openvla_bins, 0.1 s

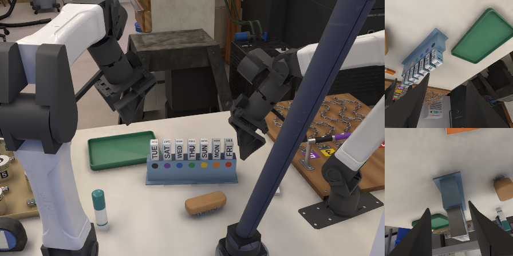R 126 53 992, -57 73 38, -1 46 -89, 59. L -158 -31 884, 26 57 78, -60 -53 59, 58. Camera 619, 0 -87 -50

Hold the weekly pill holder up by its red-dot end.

127 128 128 128 128 128 201 134 127 127 133 139 135 187
